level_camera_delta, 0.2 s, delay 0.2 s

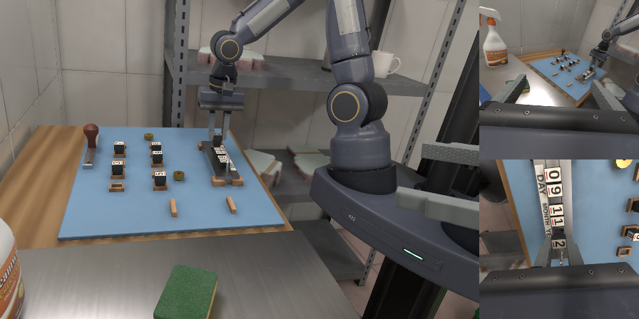R -18 339 865, 0 100 0, -97 0 -26, 23. L 222 154 348, -79 18 59, 57 -15 81, 110. Base. Camera 416, 5 42 91, 99 -12 0

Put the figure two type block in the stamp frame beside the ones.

R499517501500501500495 L500500500 B500500500
